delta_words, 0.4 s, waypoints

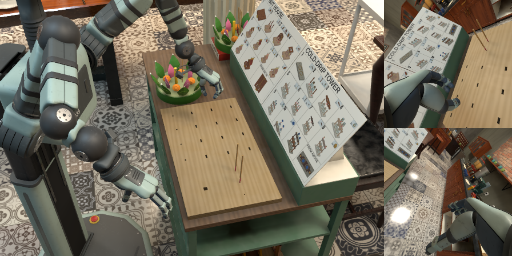R -116 776 589, 0 100 0, 97 0 -24, 81, tips 13 -10 103, 18 89 104, 3 90 105, -11 90 102. L 49 1017 1269, 0 100 0, -96 0 27, 24, tips 12 -21 104, 20 -57 105, 5 -58 105, -8 -34 55. Base. Camera 1214, -1 68 73, 100 2 0

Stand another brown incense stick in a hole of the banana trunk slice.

R near 1 L right 53 down 2 near 139 cw 12 open 1t500500500i500500500m500500500r500500500 B500500500
